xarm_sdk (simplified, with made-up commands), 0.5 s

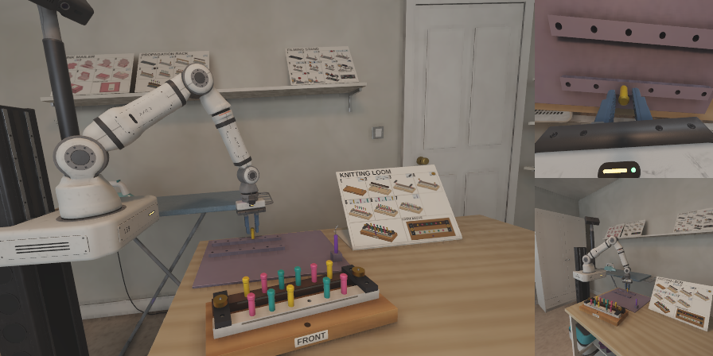R 501 235 58, 0 0 -100, -98 -22 0, 25. Base. Camera 550 -695 406, 2 99 -15, 100 -3 -6
arm.set_servo_cartesian([500.8, 235.2, 58.2, -179.9, -0.2, -77.3])
arm.set_gripper_position(197)
base.move(0.0, 0.0, 0.0)

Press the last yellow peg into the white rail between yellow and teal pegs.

arm.set_servo_cartesian([501.2, 235.5, 54.5, -179.8, -0.3, -77.3])
arm.set_gripper_position(4)
